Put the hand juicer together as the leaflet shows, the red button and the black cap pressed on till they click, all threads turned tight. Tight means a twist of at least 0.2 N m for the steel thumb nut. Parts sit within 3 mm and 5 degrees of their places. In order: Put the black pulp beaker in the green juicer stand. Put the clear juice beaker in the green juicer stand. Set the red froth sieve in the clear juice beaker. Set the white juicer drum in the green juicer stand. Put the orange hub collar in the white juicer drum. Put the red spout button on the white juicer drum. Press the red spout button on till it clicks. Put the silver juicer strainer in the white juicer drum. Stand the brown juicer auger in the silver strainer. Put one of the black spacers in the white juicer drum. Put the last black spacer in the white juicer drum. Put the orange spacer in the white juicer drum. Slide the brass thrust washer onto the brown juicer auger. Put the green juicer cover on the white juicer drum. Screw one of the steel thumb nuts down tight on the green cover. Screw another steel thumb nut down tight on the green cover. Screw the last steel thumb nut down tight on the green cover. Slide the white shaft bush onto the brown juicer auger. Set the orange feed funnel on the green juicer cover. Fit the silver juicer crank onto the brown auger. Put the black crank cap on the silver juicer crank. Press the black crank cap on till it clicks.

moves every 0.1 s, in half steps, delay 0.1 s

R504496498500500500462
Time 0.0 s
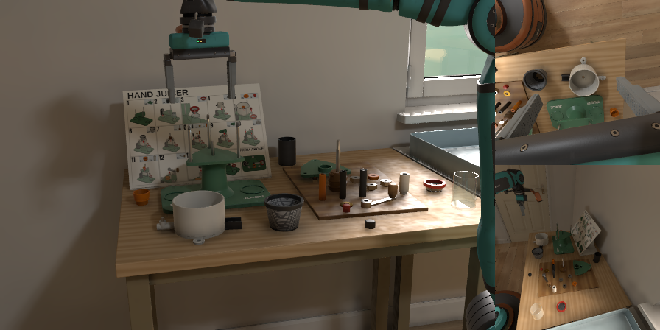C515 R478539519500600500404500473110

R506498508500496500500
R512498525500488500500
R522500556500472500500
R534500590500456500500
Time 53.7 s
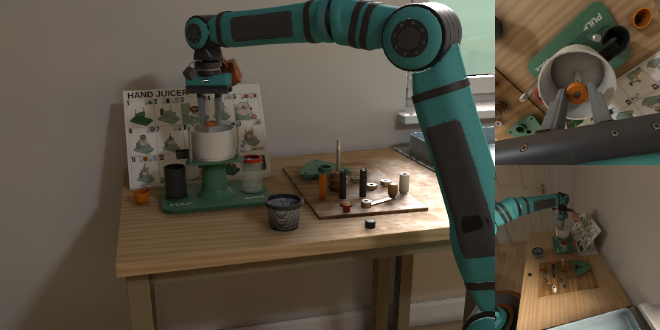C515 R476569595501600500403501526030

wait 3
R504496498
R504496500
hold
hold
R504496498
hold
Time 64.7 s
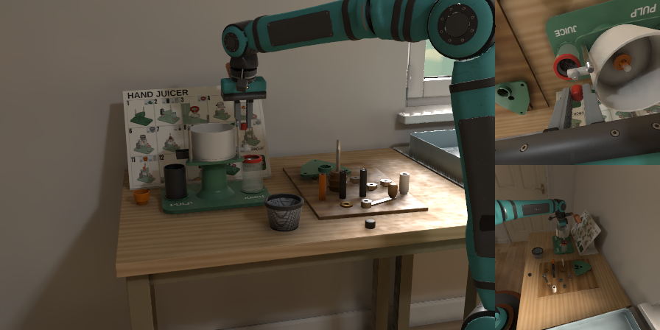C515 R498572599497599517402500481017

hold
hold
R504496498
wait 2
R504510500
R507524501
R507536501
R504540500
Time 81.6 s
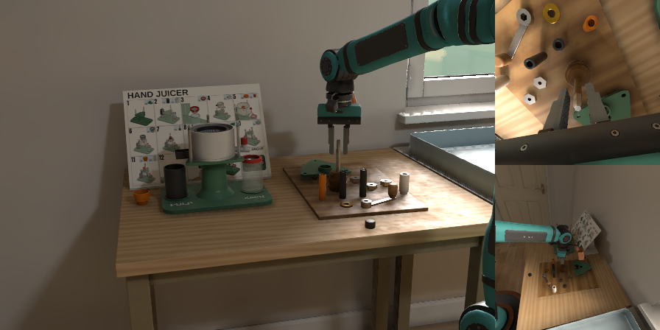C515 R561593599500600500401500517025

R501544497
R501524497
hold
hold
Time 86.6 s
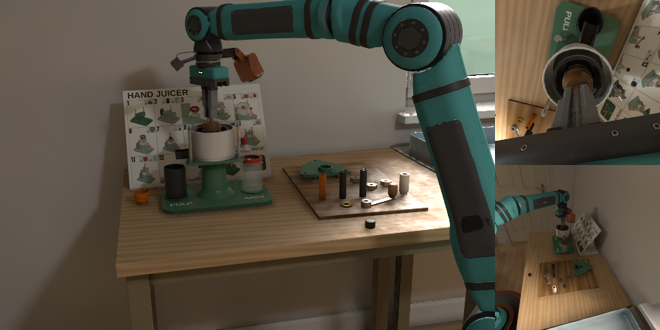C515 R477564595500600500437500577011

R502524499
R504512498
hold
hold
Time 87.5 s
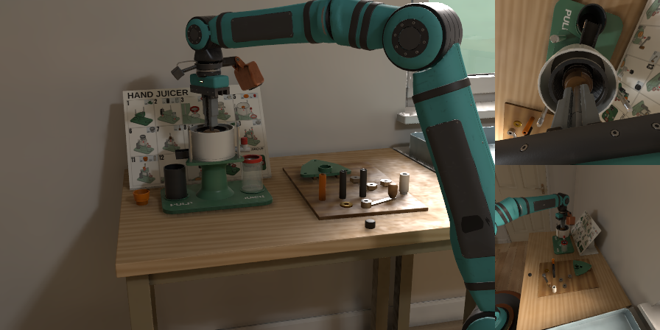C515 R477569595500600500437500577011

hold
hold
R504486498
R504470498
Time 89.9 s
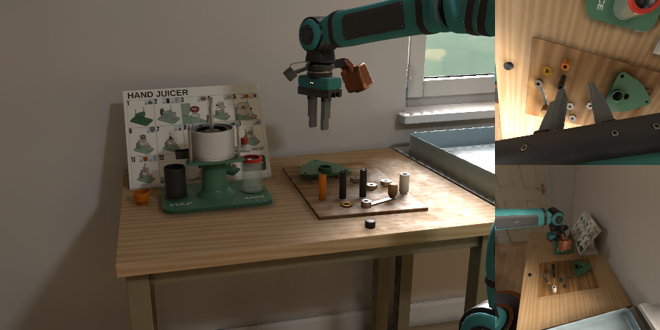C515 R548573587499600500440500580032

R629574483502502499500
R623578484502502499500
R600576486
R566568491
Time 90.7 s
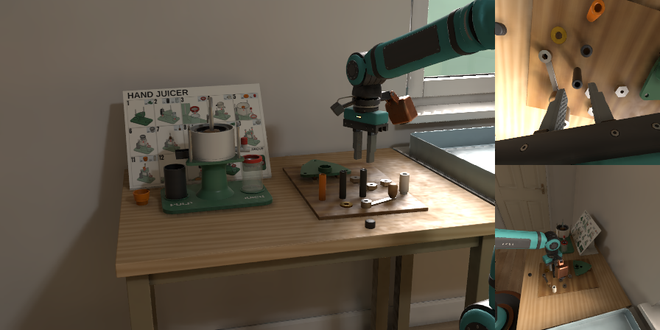C515 R575593584500600500442500581032

hold
hold
R499510498
R499526498
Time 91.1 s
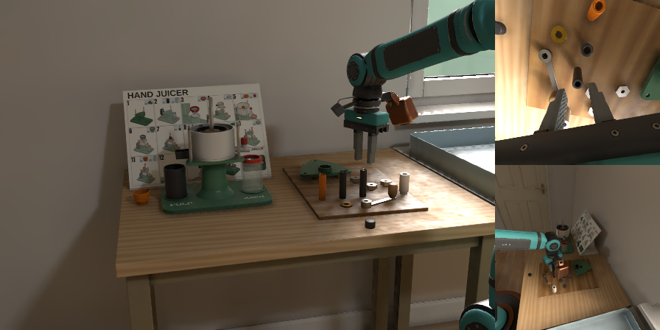C515 R575593584500600500442500581032

R499546498
R499558498
R499554498
R499542498
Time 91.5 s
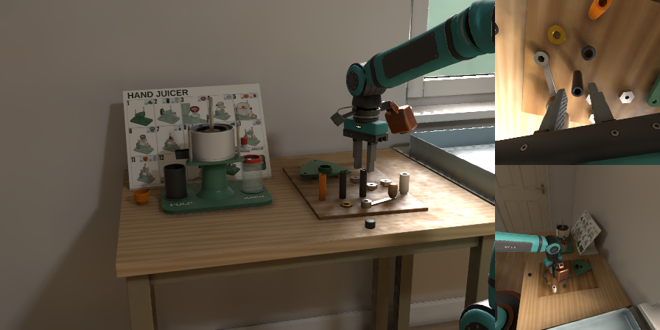C515 R575601584500600500442500581032

R501524497
hold
hold
hold
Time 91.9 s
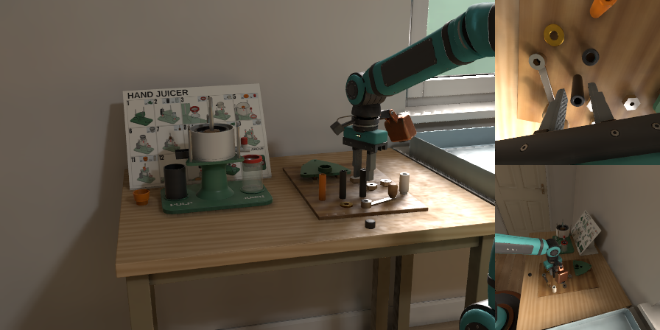C515 R575605584500600500442500581032

R499498498500500500477
hold
hold
hold
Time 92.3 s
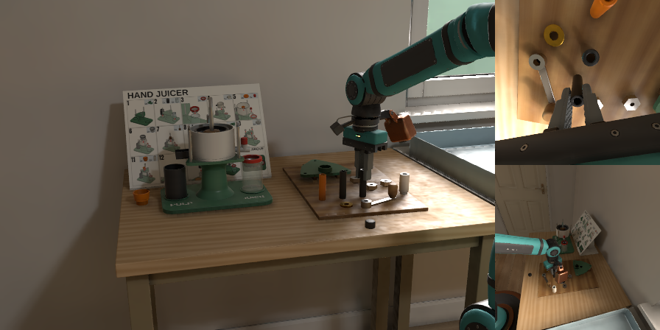C515 R575605583500600500442500581016

R502496499
R502482499
R502460499
R495422498
R486392498
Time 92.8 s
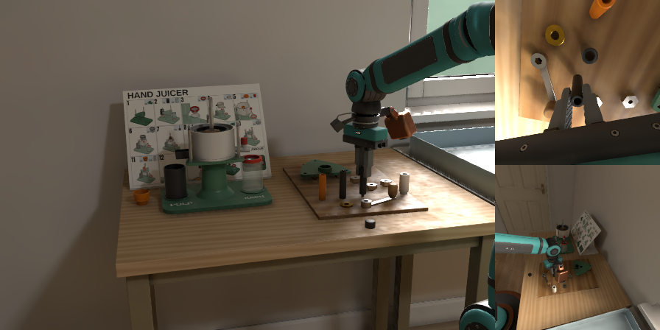C515 R575602584500600500442500581016

R457380498
R428384497
R399398497
R381408497
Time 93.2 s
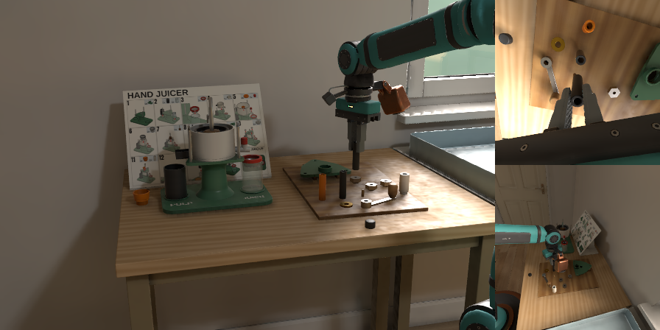C515 R568584583500600500442500581016

R371418494
R367422494
R364426493
R362428494
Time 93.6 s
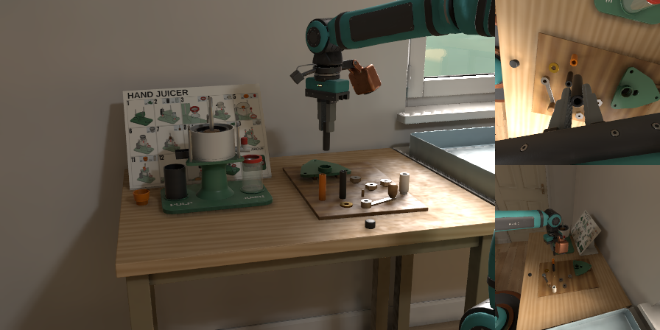C515 R548571583501600500442500581016

R362432494
R362434494
R361438495
R359438496
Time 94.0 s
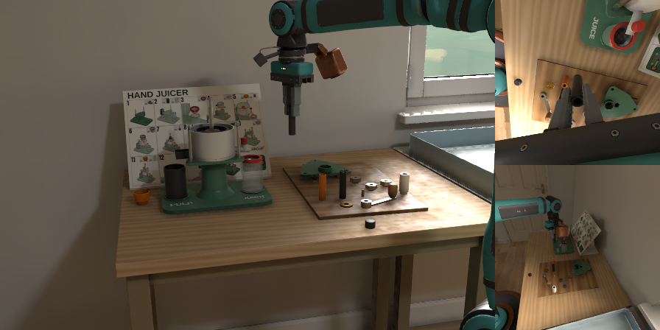C515 R526560582501600500442500581016

R359442496
R358444494
R358448494
R356452495
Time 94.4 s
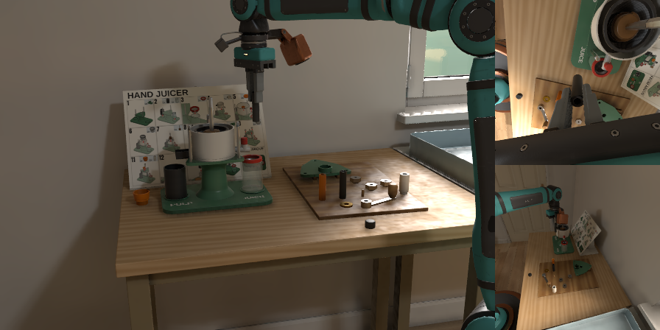C515 R503551582501600500442500581016

R354456496
R354460496
R359468496
R369480495
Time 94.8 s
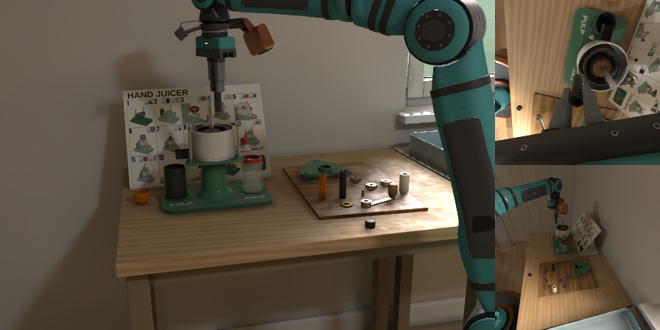C515 R479544582501600500442500581016

R403502497
R438518496
R472520498
hold
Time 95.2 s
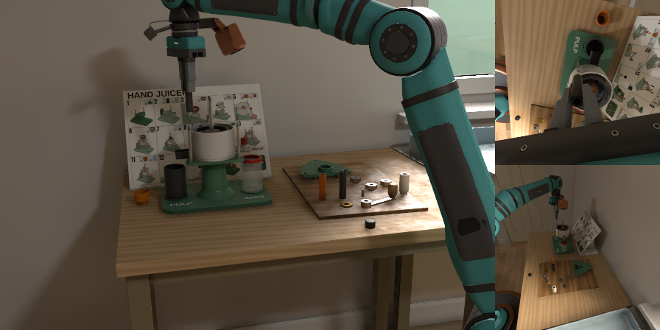C515 R464545581500600500442500581016

hold
hold
hold
R504512498
R504526498
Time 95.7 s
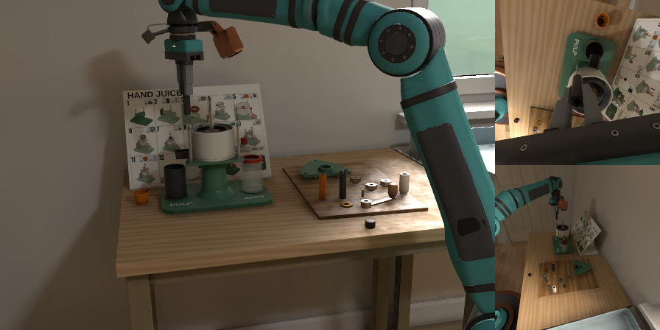C515 R463546581500600500442500581016

R504536498
R504536498
R502530499
R504530498
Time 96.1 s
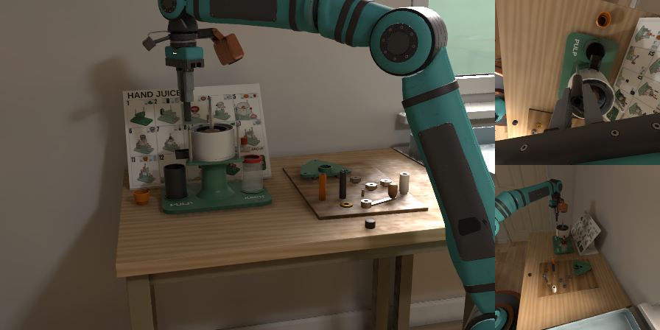C515 R463551581500600500442500581016

R502540499
R502560499
R502576499
R504584498
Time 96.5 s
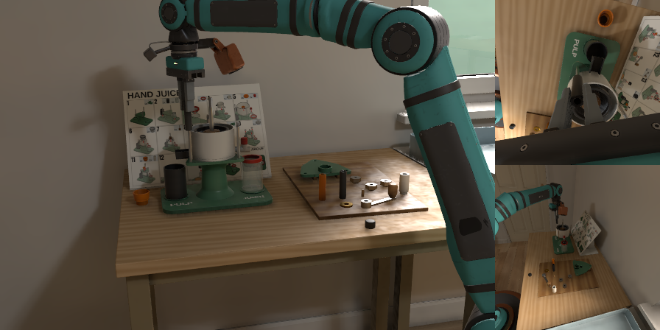C515 R463559581500600500442500581016

R504584498
R504580498
R502562499
R501544497
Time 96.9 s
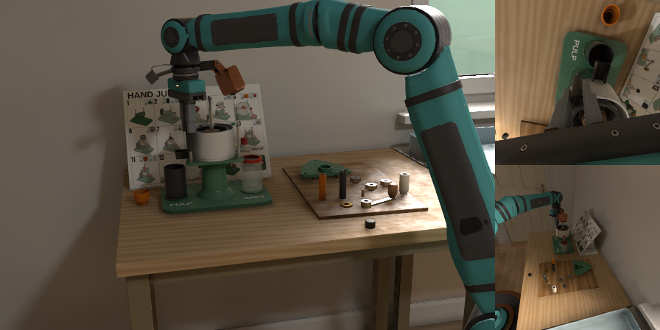C515 R463571581500600500442500581016

hold
hold
hold
hold
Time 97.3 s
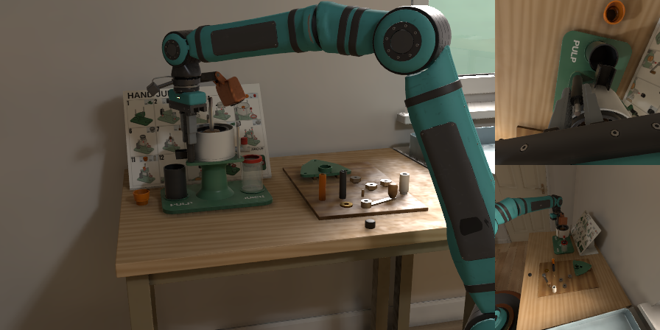C515 R463577581500600500442500581016

R501500497500500500511
hold
hold
hold
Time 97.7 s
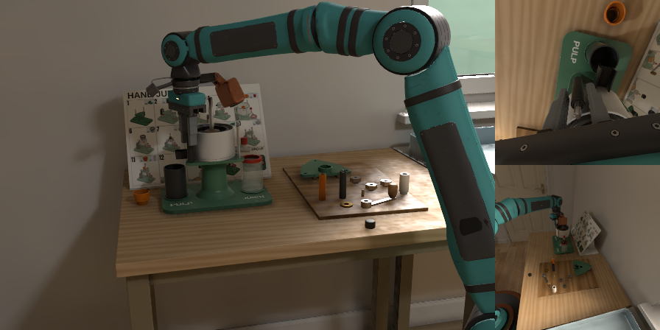C515 R463577581500600500442500581027

R504488500
R504472498
R506444499
R514410498
R538400500500498500505
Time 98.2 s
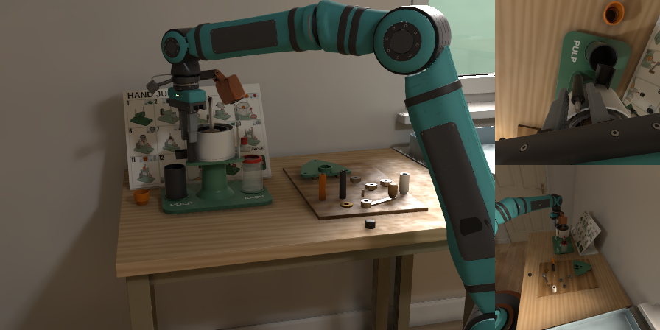C515 R463574581500600500442500581027

R572410499
R608436500500498500500
R631462500500498500500
R643484499500496500500
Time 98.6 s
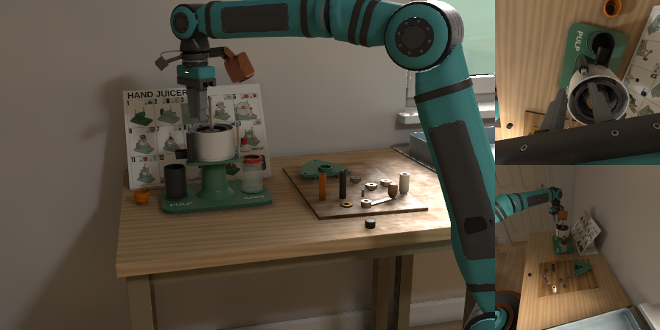C515 R472561581500600500441500581032

R646500500
R648512499500496500500
R648520499502496499500
R647528497
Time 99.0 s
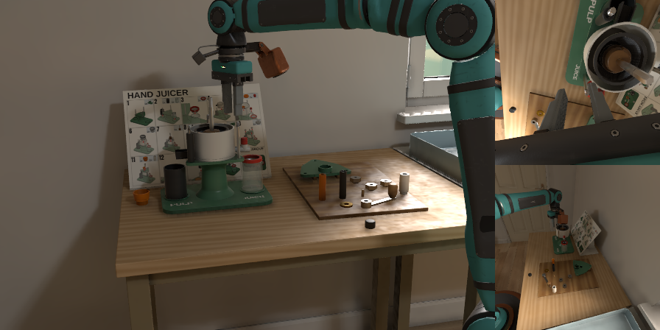C515 R494560582500600500440500580032

R645534498502496499500
R643540499
R641546500499496498500
R639552499
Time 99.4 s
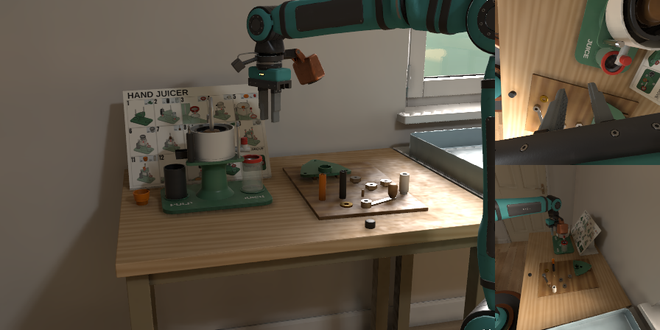C515 R517565582499600500438500578032

R636558498499496498500
R632562499
R632566498502496499500
R625572498
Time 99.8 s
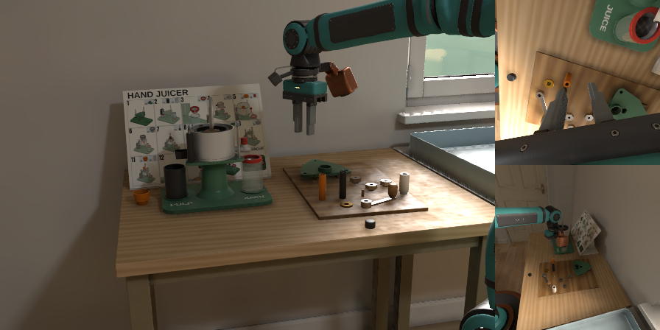C515 R539574582500600499436500577032

R616580498
R595578499502498499500
R562570500
R533550500
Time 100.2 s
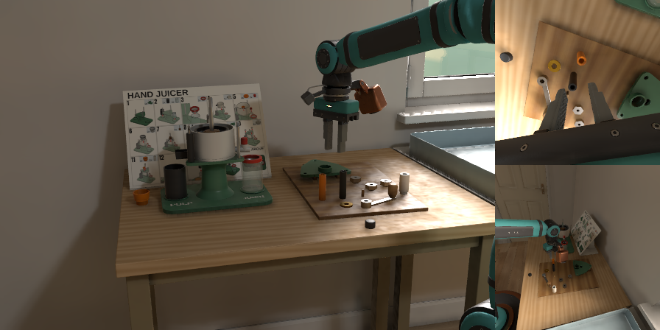C515 R557586582499600500435500576032

R514528498
hold
hold
hold
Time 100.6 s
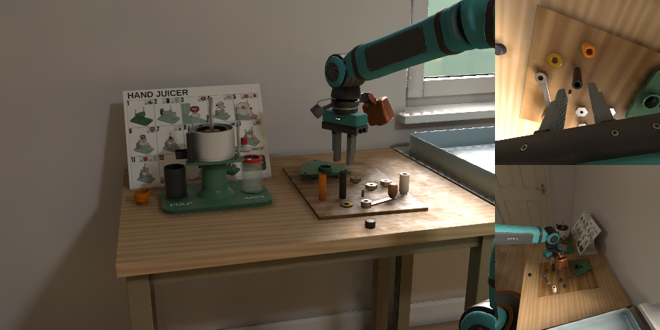C515 R561593582500600500435500576032

hold
hold
hold
R499498498
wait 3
R500512500
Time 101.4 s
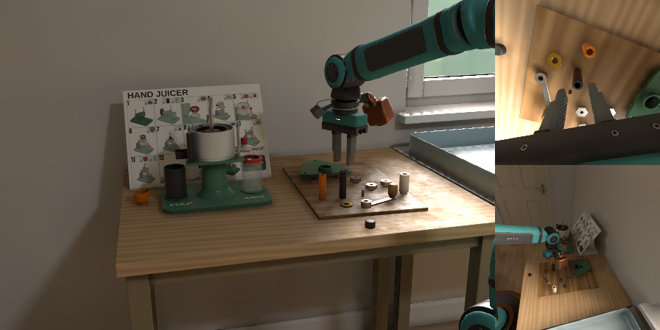C515 R561593582500600500435500576032

R500526500
R499546498
R499558498
R499554498
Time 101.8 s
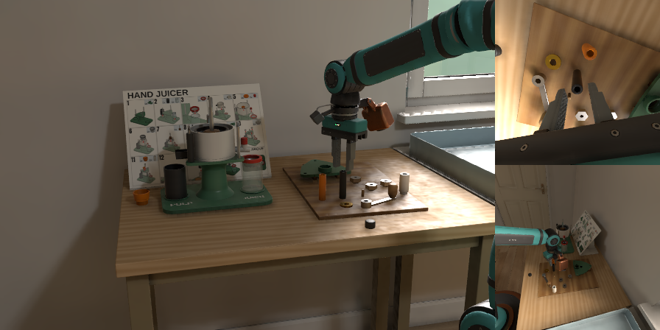C515 R561598582500600500435500576032

R501542497
R502522499
R501510497500500500478
hold
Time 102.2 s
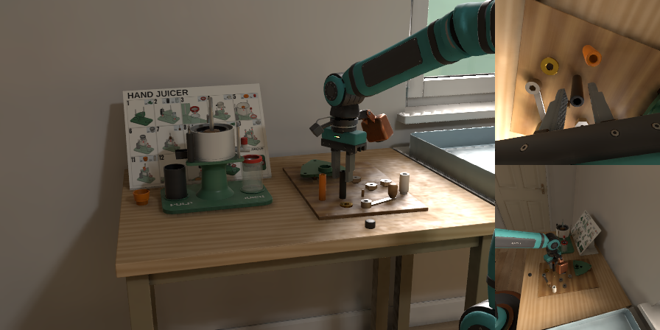C515 R561605582500600500435500576032

hold
hold
R502496499
R502482499500500500493
R500462500500498500500
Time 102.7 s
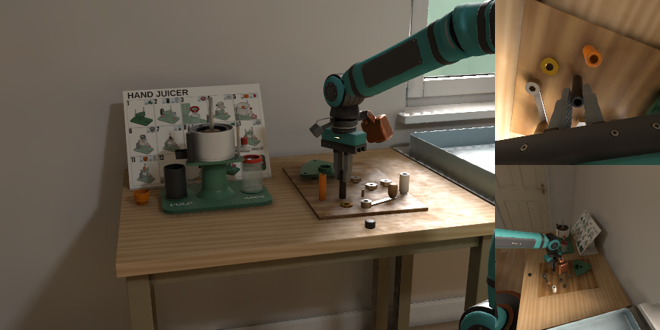C515 R561605582500600500435500576016

R495426498500494500500
R484396499500486500500
R459378502500468500500
R434378505500448500500
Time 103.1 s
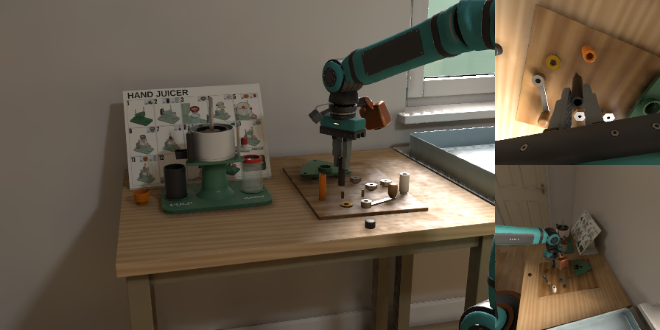C515 R560593582500600500432500573016

R412384506500432500500
R401388507498422501500
R394392506498418501500
R390394506499414503500
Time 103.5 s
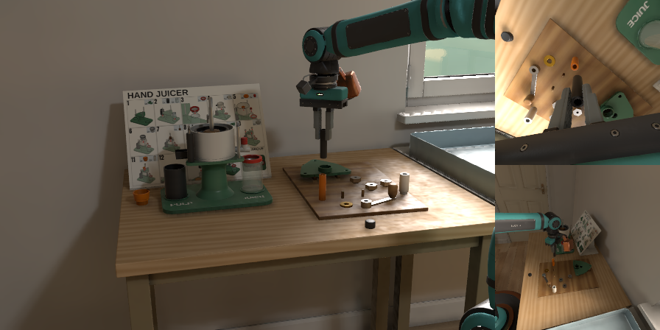C515 R546575583501600500410501544016

R386400507499412503500
R384402508501410502500
R382408507500408500500
R377412507500404500500
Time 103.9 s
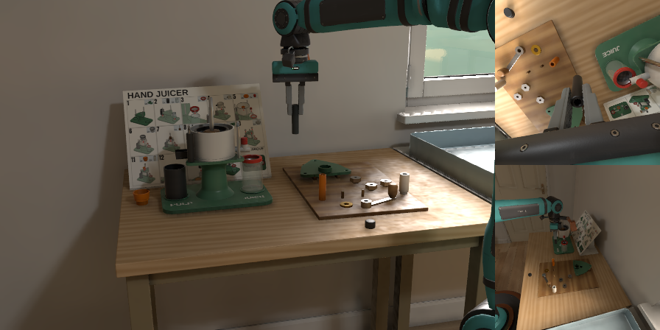C515 R528559584501600500400501497016

R374418509498400501500
R372426510498398501500
R374442509499402503500
R384460506499410503500
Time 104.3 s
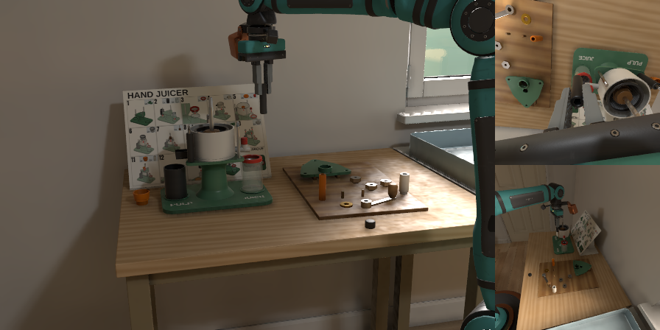C515 R508547586501600500416501445016

R414488505499432503500
R446510503498456501500
R476516500500478500500
hold
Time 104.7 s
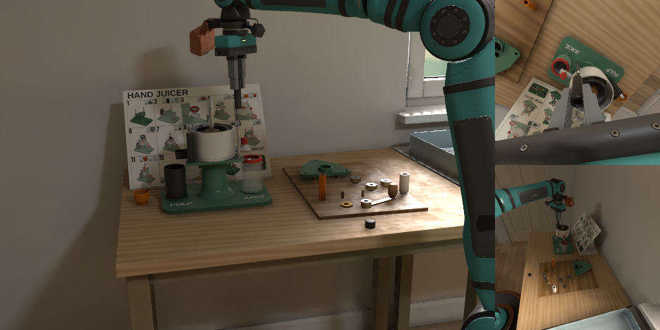C515 R494545587500600500441500419016

R499502498501496502500
hold
hold
R502498499
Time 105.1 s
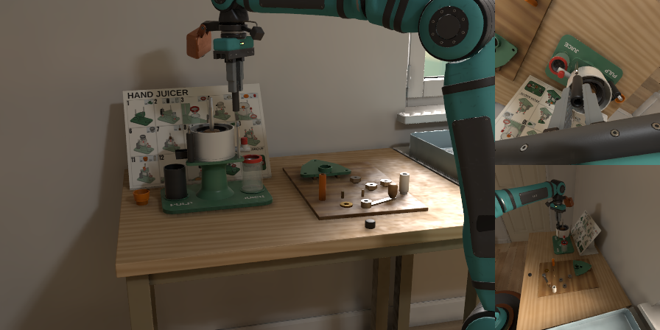C515 R493546587500600500444500417016

R504506498
R506520499
R506530499
R506534499
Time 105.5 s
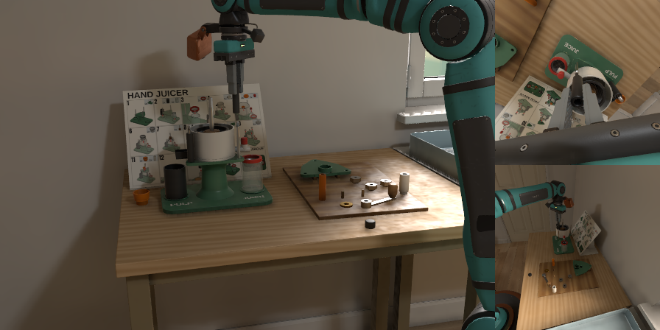C515 R494548587500600500444500417016

R504534498
R504528498
R502534499
R502550499
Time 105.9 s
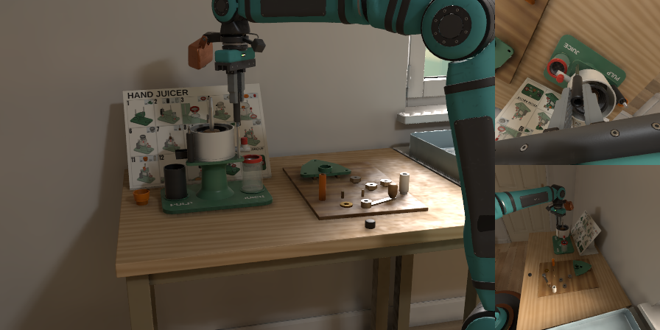C515 R494553587500600500444500417016

R502568499
R502582499
R504584498
R504584498
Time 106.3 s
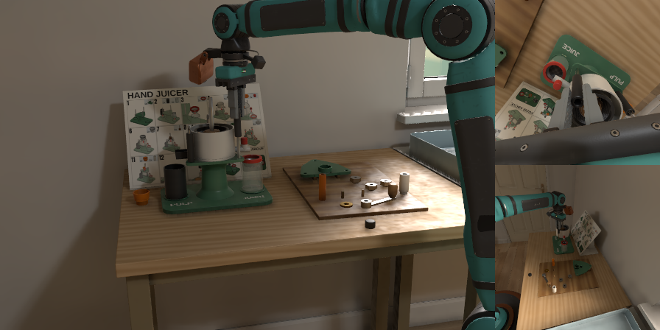C515 R494564587500600500444500417016

R504572498
R504554498
R502532499
R502516499
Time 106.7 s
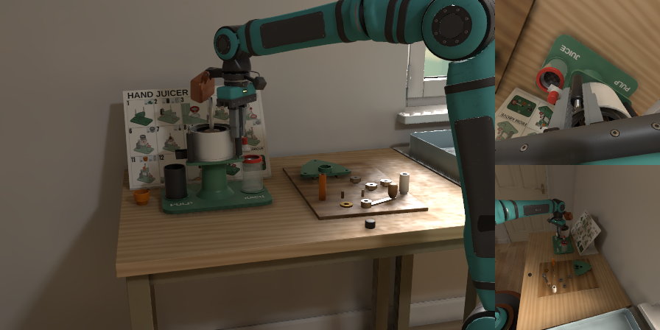C515 R494576587500600500444500417016

hold
hold
R501500497500500500511
hold
